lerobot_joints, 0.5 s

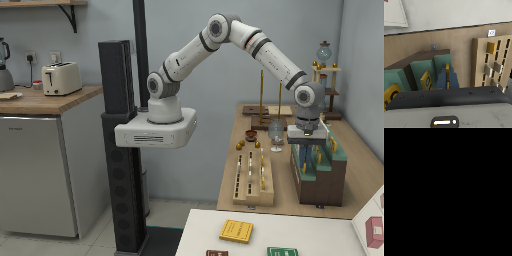R joints 33 50 76 0 53 -124, 605 -360 126, 1 0 -100, -100 0 -1, 5. Torso joints 541. Base. Camera 445 -1396 577, -18 93 -31, 98 18 -3
{"j1.pos": 33.5, "j2.pos": 50.1, "j3.pos": 76.2, "j4.pos": 0.1, "j5.pos": 53.3, "j6.pos": -123.5, "grip.pos": 5, "t1.pos": 540.8, "forward.pos": 0.0, "left.pos": 0.0, "turn_left.pos": 0.0}

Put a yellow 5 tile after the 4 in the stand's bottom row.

{"j1.pos": 33.5, "j2.pos": 50.5, "j3.pos": 76.3, "j4.pos": 0.0, "j5.pos": 52.9, "j6.pos": -123.5, "grip.pos": 16, "t1.pos": 540.7, "forward.pos": 0.2, "left.pos": 0.0, "turn_left.pos": 0.0}
